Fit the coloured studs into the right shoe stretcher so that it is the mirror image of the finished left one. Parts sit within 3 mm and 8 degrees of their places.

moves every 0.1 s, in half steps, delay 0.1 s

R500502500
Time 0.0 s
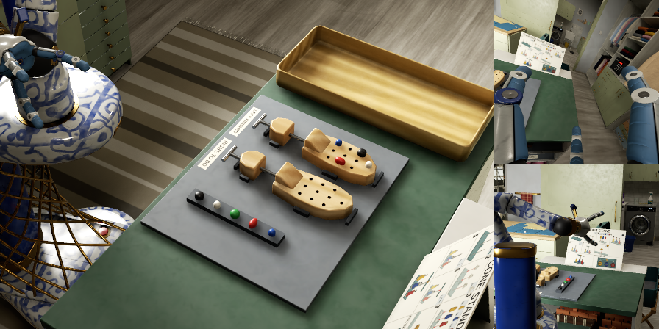C546 R409731517571516431429511430142t500418647i571541647m429541647e385699636

B503503496
B511510485
B522519470
B531528457
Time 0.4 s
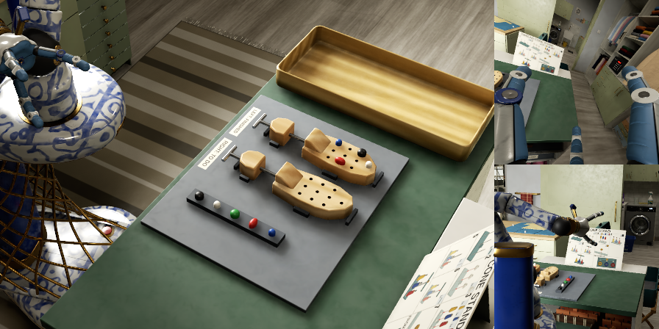C546 R410731518569516429427511432142t500418647i571541647m429541647e389699637

B538534448
B542536443
B543536443
B541535445
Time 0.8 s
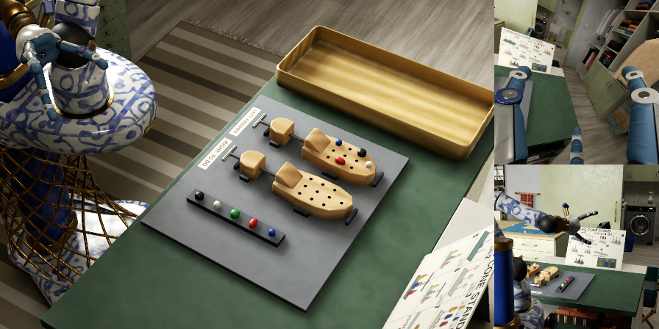C546 R417731522556516419417511445142t500418647i571541647m429541647e413699642

B535531452
B526523465
B516514478
B506505491
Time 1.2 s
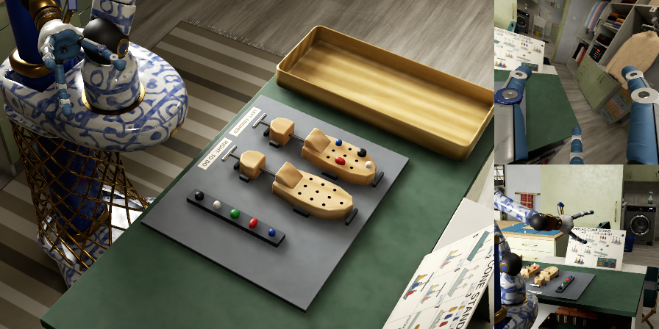C546 R423731524545516412411511456142t500418647i571541647m429541647e437699644

hold
hold
hold
hold
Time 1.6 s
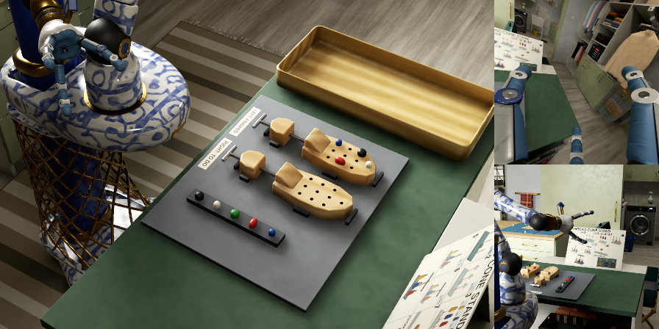C546 R423731523544516412410511457142t500418647i571541647m429541647e439699643

hold
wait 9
R520506498502496503500t500503500i497498500m503499500
R541512494503490510500t500509500i493496500m507496500
R567522490505480520500t500512500i490494500m510494500
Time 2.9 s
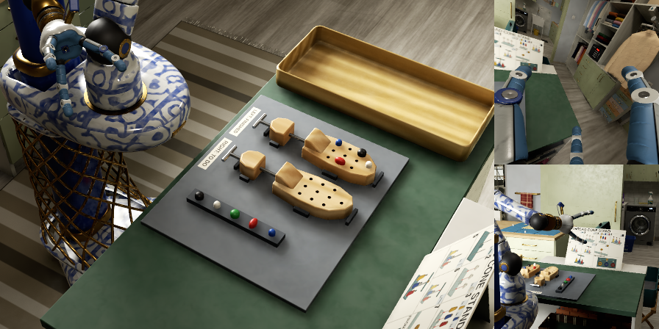C546 R423731523544517412410511457142t500418647i571541647m429541647e440699644

R584530489508470528500t500510500i491495500m509494500
R591534488507460535500t500507500i491495500m509495500e484484473
R588538487508454540500t500506500i491495500m509495500
R581538487506452541500t500505500i491495500m509495500
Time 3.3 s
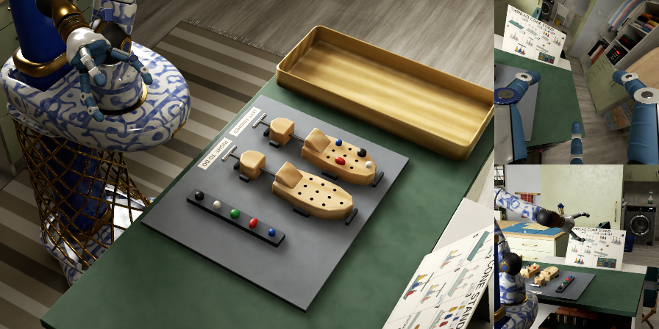C546 R442737522558532425422495438119t500432647i558534647m442533647e437697641

R571538490503450540500t500506500i491495500m509495500
R567538490500448539500t500507500i491495500m509495500
R563540488499448538500t500508500i491494500m509495500
R559540490498448536500t500508500i490494499m510494499
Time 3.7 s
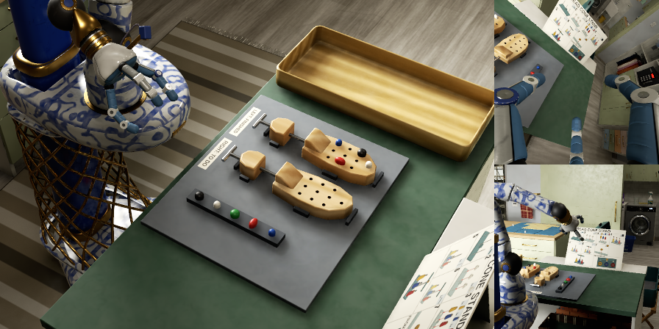C546 R459745520568554450455477414097t500440647i547527647m453527647e430692629

R554538493496450535500t500508500i490494495m510494495
R551538492495448534500t500508499i489494490m510494490
R553540491493446532500t500508499i489494487m511494487
R550542491491446531500t500510495i490495491m510494491
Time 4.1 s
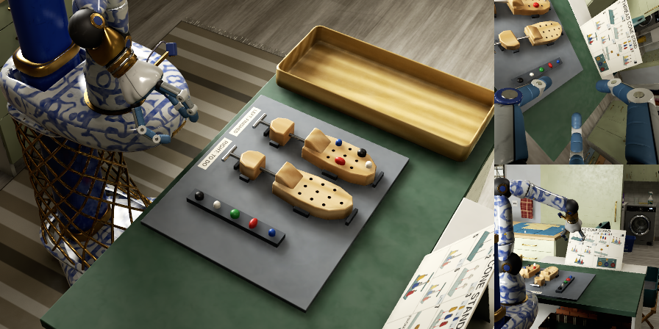C546 R472754519565572476500468405069t500450647i534519642m466520642e425689612

R551542492490446529500t500511491i491495495m510494495
R550544493489448528500t500512488i491495498m509495498
R547546493489446528500t500512491i495497499m505497499
R548548495489444528500t500509495i496497500m504498500
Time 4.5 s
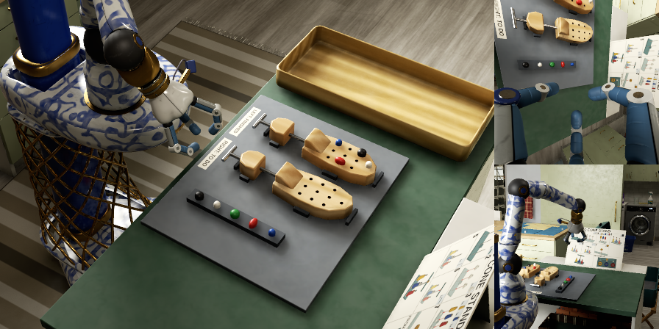C546 R481763517555583494540467415045t500462640i524514633m477513633e422691594

R548550495488444526500t500507498e511524421
R548552495486446523500t500505499i498499500m502499500
R548556495483444522500t500505500
R549562496479444520500t500503500
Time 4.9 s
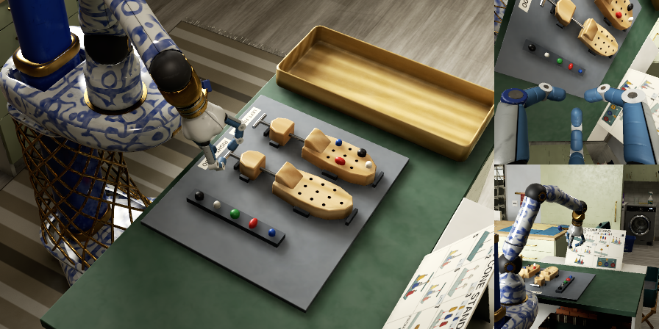C546 R493775516535594506582473449029t500475632i518510633m482511633e425696576

R549566496477446516500t500503499i497498498m503498498
R549576496477446516500t500502500i500499500m500499500
R551584495477448516500t500501499i498499499m502499499
R551590495484454516500t500501501i501501501m499501501
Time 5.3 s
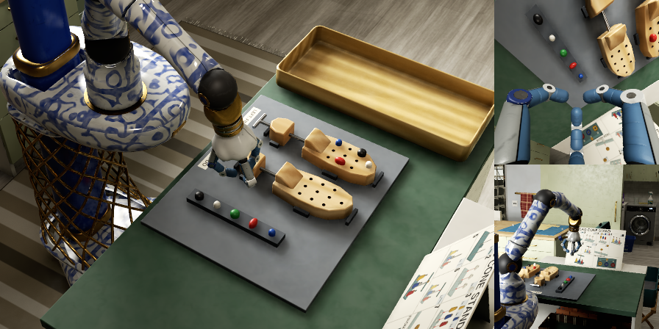C546 R502787515520598504597480487024t500478632i517510632m483510632e434703565

R547592497492462519500
R537584496499472517500
R527566498501482513500
R518550499501486509500
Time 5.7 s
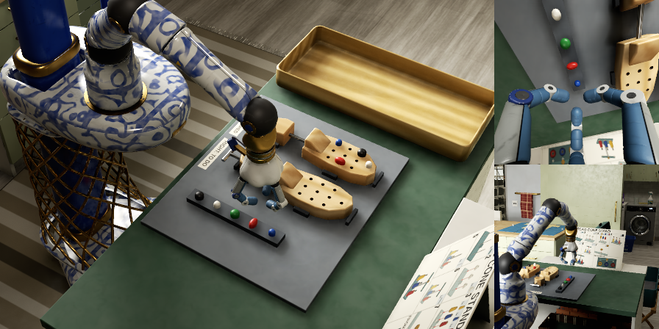C546 R513809514505600500597495523024t500480633i517510632m483510633e448715555

R511538498499490505500
R504524500
R500512500
hold
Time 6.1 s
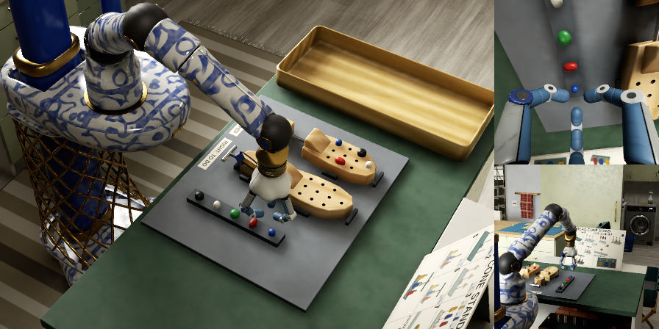C546 R516817513500600500595500531024t500480633i517510633m483510633e454721552

hold
hold
R505518492
R510534485
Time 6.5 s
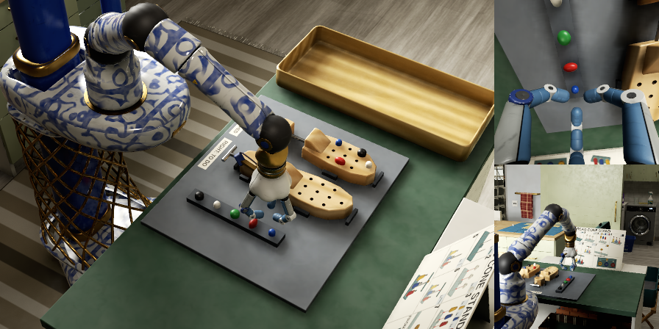C546 R516818513500600500595500531024t500480633i517510633m483510633e454721552

R510542485
R507542491
R502530496
R501514497
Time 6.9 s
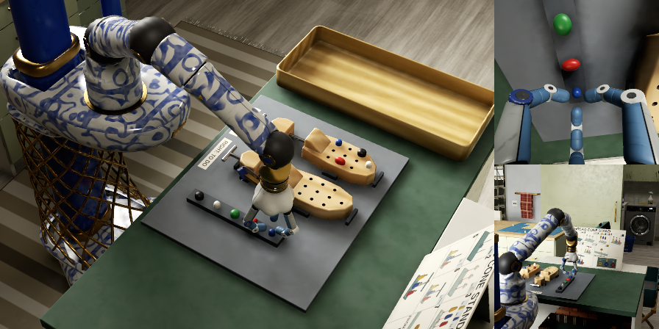C546 R518826511500600501595500531024t500480633i517510633m483510633e457727549

hold
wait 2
R500504500
R500508500
R500512500
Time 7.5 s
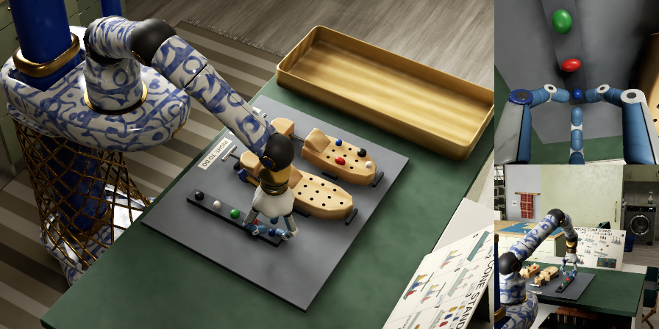C546 R518828510500600500595500531024t500480633i517510633m483510633e457728548

R500512500
R500512500
R500512500
R500512500
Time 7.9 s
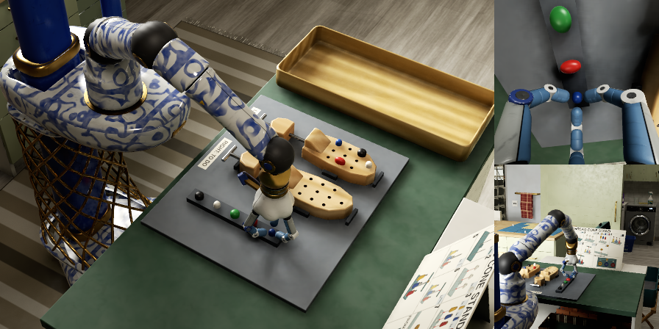C546 R518830510500600500595500531024t500480633i517510633m483510633e458729548

R500512500
R501510502
R501508502
R500506500
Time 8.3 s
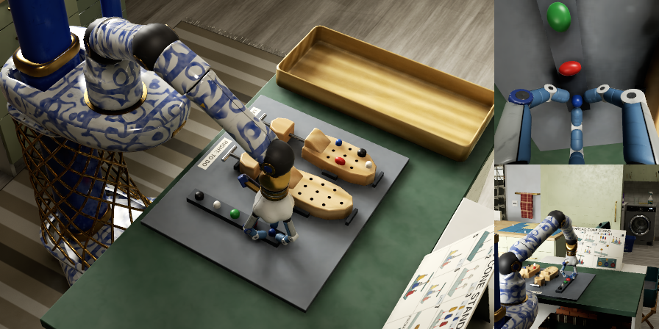C546 R518832510500600500595500531024t500480633i517510633m483510633e458730548

R500502500
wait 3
Rt500499500
hold
Rt500500499
Rt500505500i496497500m504497500
hold
Ri496497500m504497500
Rt500504500i495498500m504498500
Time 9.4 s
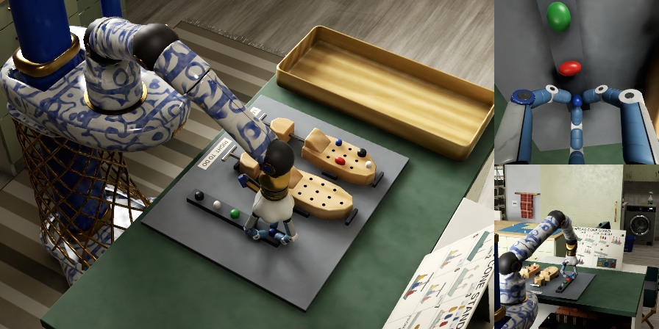C546 R518832510500600500595500531018t500483633i515508633m485509633e458730548

Rt500504500i495498500m504498500
Rt500499500i499500500m501500500
Rt500500498i497498497m503498497
Rt500501498m504498497
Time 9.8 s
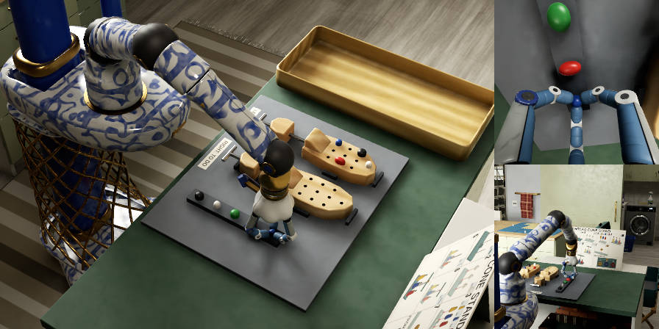C546 R518832510500600500595500531013t500485633i512507634m487507633e458730548

Rm503498498
hold
R500498500
R500494500i498499499m503499498
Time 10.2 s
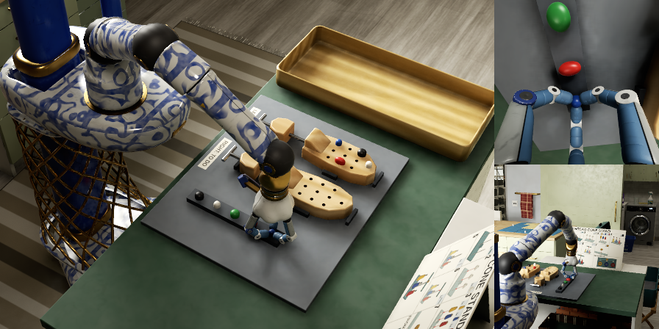C546 R518832510500600500595500531013t500485632i512506632m488507632e458730548

R500490500
R500486500
R500482500
R498480501
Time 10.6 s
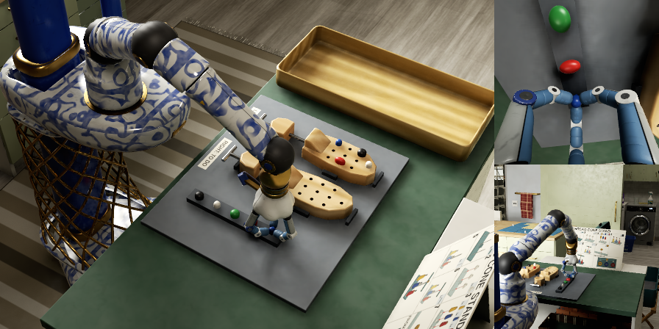C546 R518829510500600500595500531013t500485632i512506632m488507632e458729548

R498474501495500496500
R500466504490500492500
R503462510487500487500
R507462515481500481500
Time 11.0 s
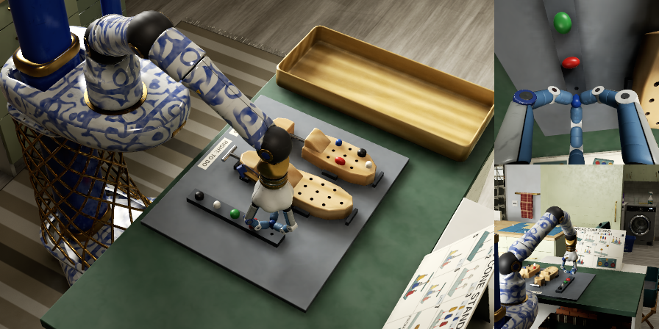C546 R518824511502600498595499531013t500485632i512506632m488507632e455723551

R511462526478500476500
R519462540479500473500
R530470554489500481500
R542480570501500495500
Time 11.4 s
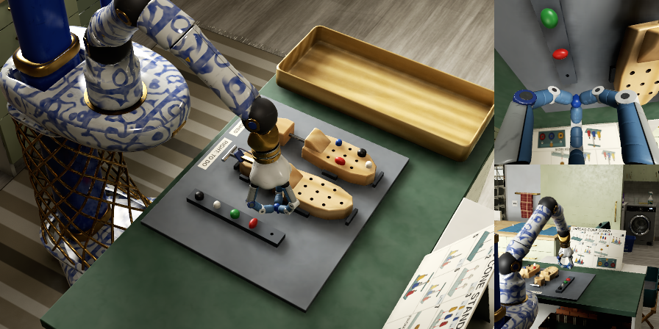C546 R522814516521596481594486532013t500485632i512506632m488507632e449710561

R546492568511500507500
R537506555519500519500
R531516540522500524500
R527522533521498527500
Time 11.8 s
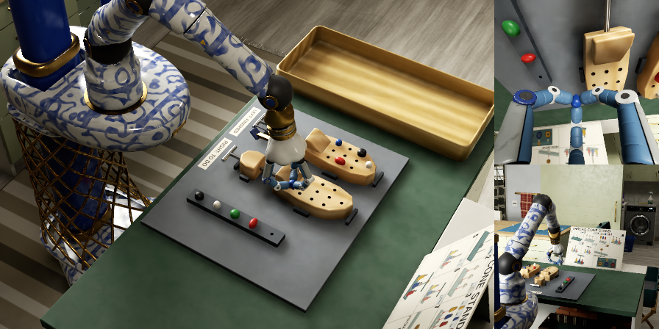C546 R530811530517598487594488531013t500485632i512506632m488507632e455710565

R518528526518498522500
R511534514510500513500
R504528507
R502518503501500502500
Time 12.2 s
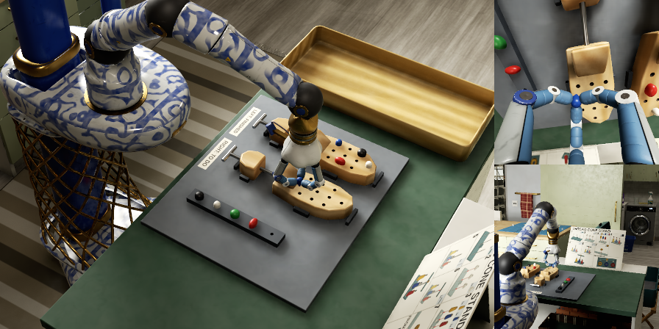C546 R534816536502600499595499531013t500485632i512506632m488507632e465720561

R500512500
R499510498
hold
hold
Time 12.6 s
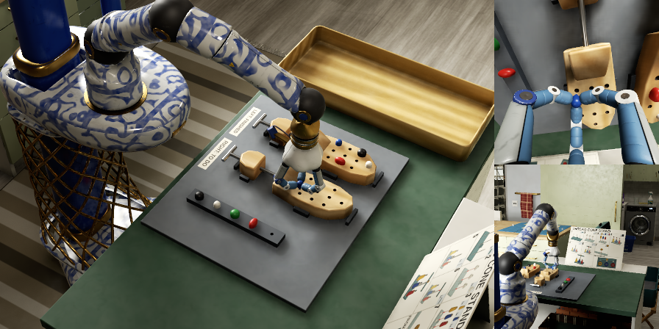C546 R535820536500600500595500530013t500485632i512506632m488507632e466722561

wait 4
R500504500
hold
hold
hold
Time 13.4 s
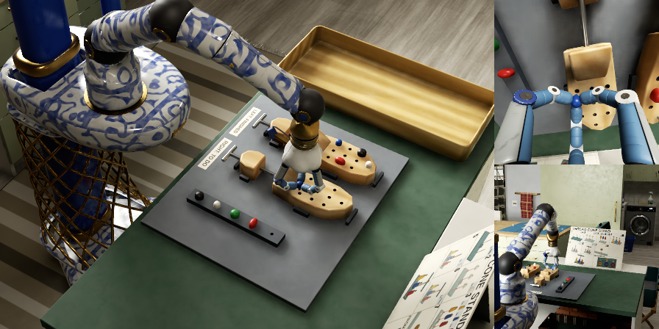C546 R534820536500600500595500530013t500485632i512506632m488507632e466722561

R500504500i498498498m502498499
R501510502
R501512502
R501512502
R500512500
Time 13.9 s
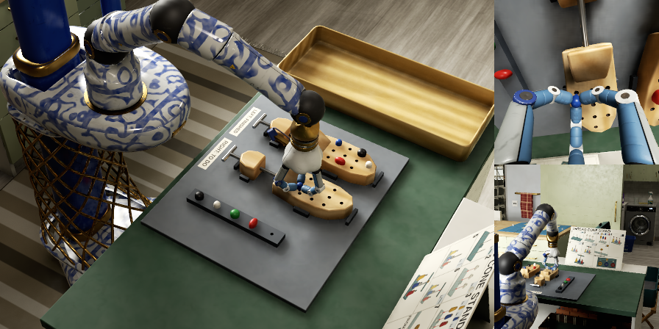C546 R535822537500600500595500530013t500485632i512506632m487506632e467722560

R500512500
R500510500
R500508500
R500506500
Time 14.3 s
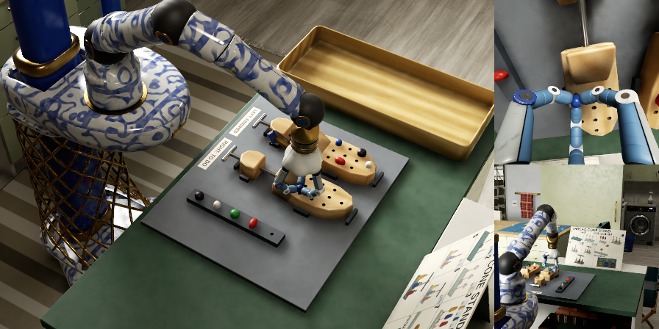C546 R535824537500600500595500530013t500485632i512506632m487506632e467723560

R500506500
R500508500
R500510500
R500510500
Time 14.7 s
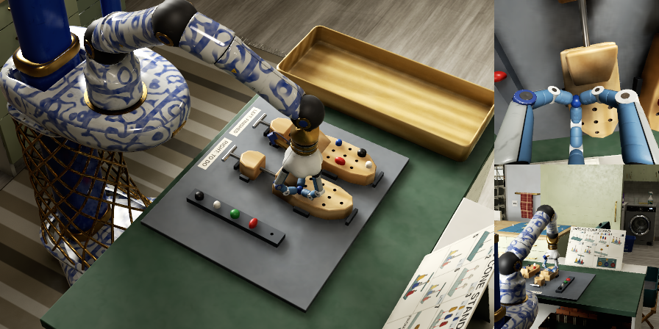C546 R535825537500600500595500530013t500485632i512506632m487506632e468724560

R500510500
R500510500
R500508500
hold
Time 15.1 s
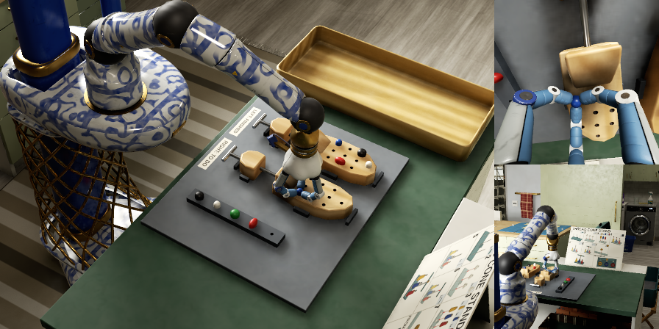C546 R535827537500600500595500531012t500485632i512506632m488506632e468724560

R500502500
Ri498499499
hold
hold
hold
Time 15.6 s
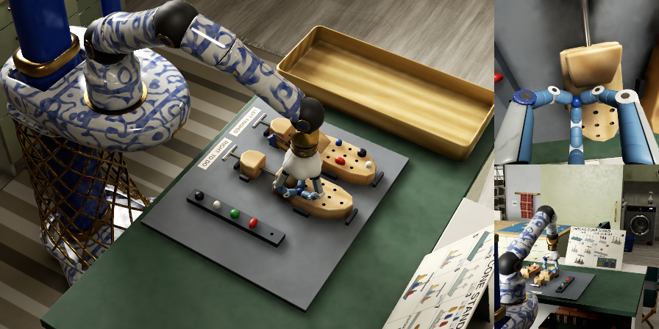C546 R535827537500600500595500531013t500485632i513506632m488506632e468724560

hold
Ri499500499m501499499
R498500501t500500499i499500500m501500500
Rt500499500i501500500m499501500
Rt500498500i502501500m498501500
Rt500497500i502501500m498501500
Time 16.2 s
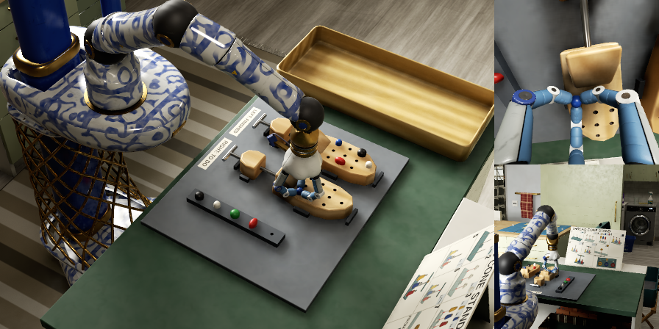C546 R535826537500600500595500530014t500484632i513507632m487507633e468724560

Rt500497500i503502500m497501500
R500500500t500497500i503502500m496502500
R500496500i503502500m497502500
R500488500i502502500
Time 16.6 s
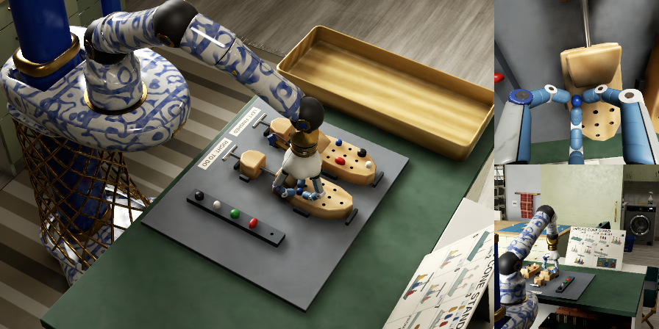C546 R535826537500600500595500530021t500481632i516508632m484508632e468724560

R497478499499502498500
R485472498496504493500m500501500
R467472496490504487500
R451476497486508480500t500500501
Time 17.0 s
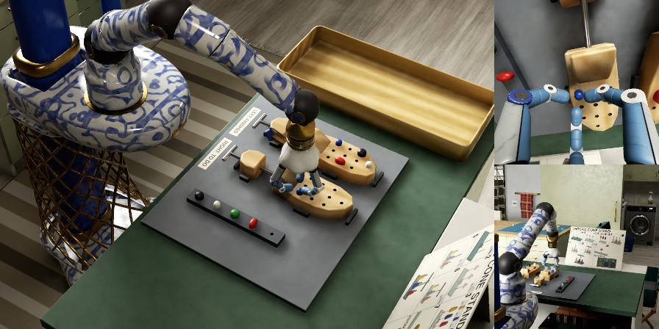C546 R533821536504600498596497529025t500480632i518510632m482510633e465720561

R439480495485510474500
R425486491484514473500
R413492491485518479500
R402500489494522490500
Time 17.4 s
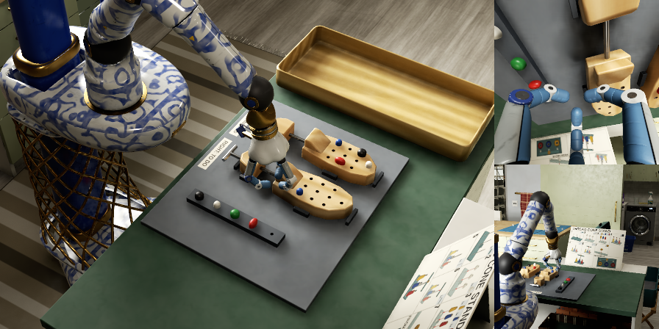C546 R518816534522596484596482521025t500480633i518510632m483510633e450705569

R401508487505522501500
R412514485515520514500
R423520488521516523500
R438528490523512523500
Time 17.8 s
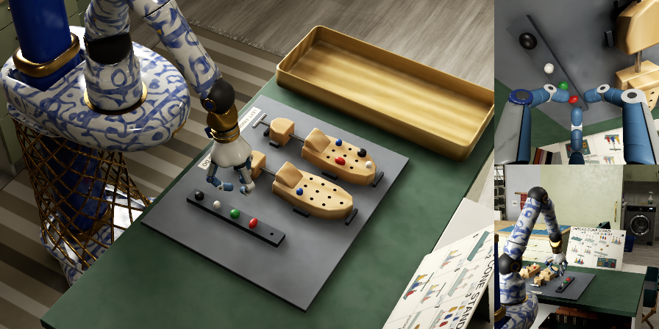C546 R497817532516598486599484505025t500480633i518510632m483510633e440700574

R450534490525510522500
R465540493519508516500
R482540497510504508500
R493526500502502503500
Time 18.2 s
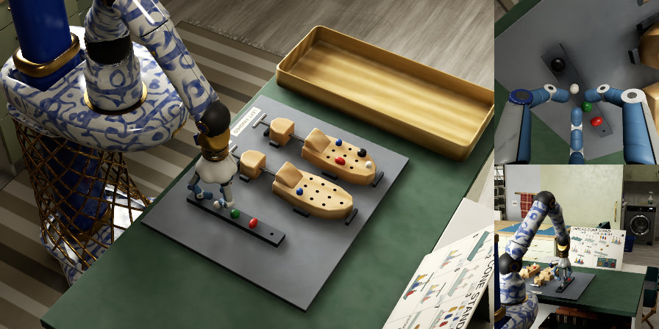C546 R488824531503600500600497497025t500480633i518510632m483510633e440704565

R497514499
hold
hold
hold
R501504502
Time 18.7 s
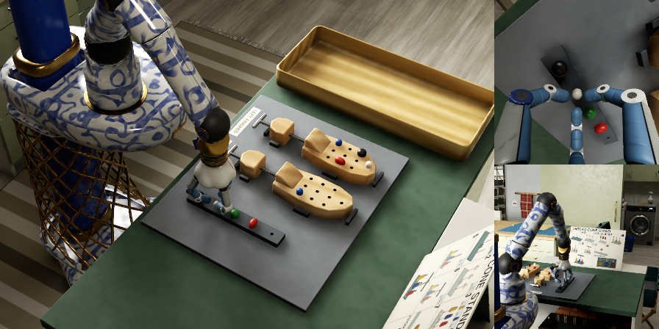C546 R486827530501600501600499496025t500480633i518510632m483510633e441706563

R501508502501500502500
R499512503
R498514501
R500514500
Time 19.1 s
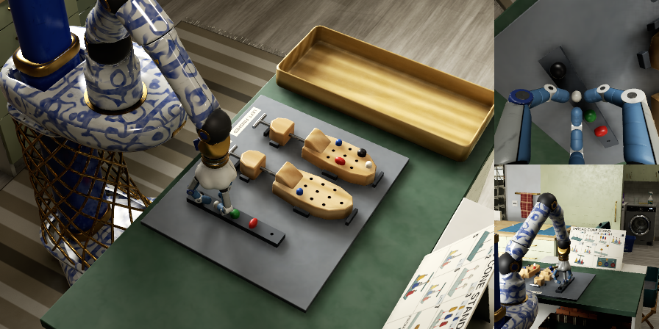C546 R487829531501600501600499496025t500480633i518510632m483510633e442707562

R500512500
R500512500
R500510500
R500508500
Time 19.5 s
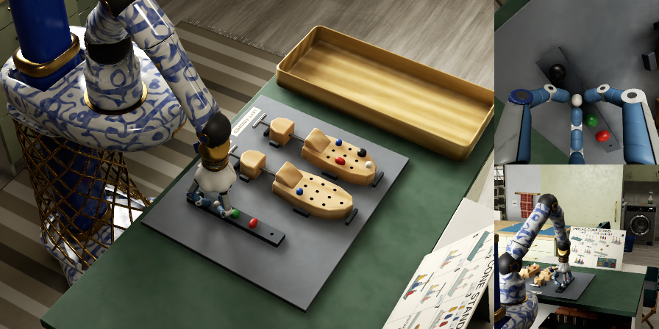C546 R486831531501600501600500496025t500480633i518510632m483510633e443708561

R500508500
R500508500
R500502500
hold
